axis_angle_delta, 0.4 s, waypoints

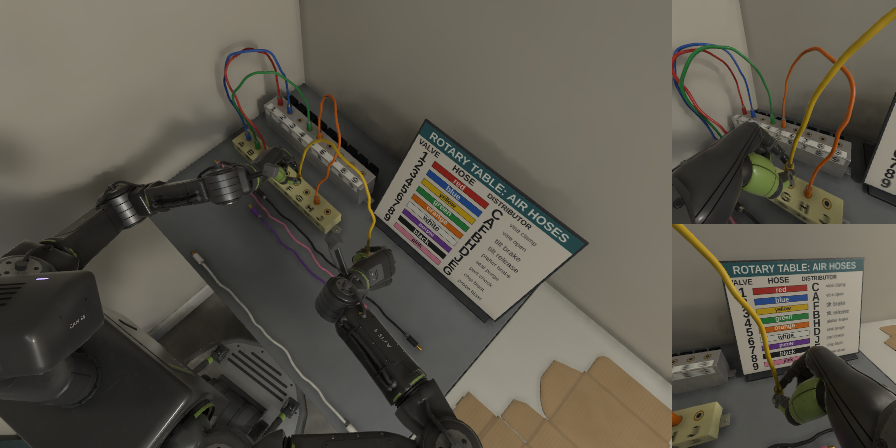R 513 -173 139, 40 44 -81, 75 -66 1, 1, tips 16 36 123, 16 58 124, 7 45 63, -10 43 56, -22 42 51. L 573 71 155, 37 -46 -81, -84 -54 -7, 1, tips 16 -36 124, 16 -59 125, 7 -45 62, -10 -44 56, -23 -42 51. Base. Camera 184 -299 1034, 35 23 -91, 57 -82 1

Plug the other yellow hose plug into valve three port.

right position: -0.7 -0.9 0.2; rotation: 0.81 -0.58 -0.13 0.5; gripper: 0.0; thumb: 0.3 3.1 -1.5; index: 0.6 -3.1 -1.8; middle: 0.0 0.0 0.1; ring: 0.0 0.0 0.0; little: 0.0 0.0 0.0
left position: -0.7 -1.0 0.5; rotation: 0.72 -0.68 -0.16 0.7; gripper: 0.0; thumb: 0.1 -1.7 -0.6; index: 0.2 1.6 -0.6; middle: 0.0 0.0 0.0; ring: 0.0 0.0 0.0; little: 0.1 0.0 0.0
base: 0.6 0.9 -0.1
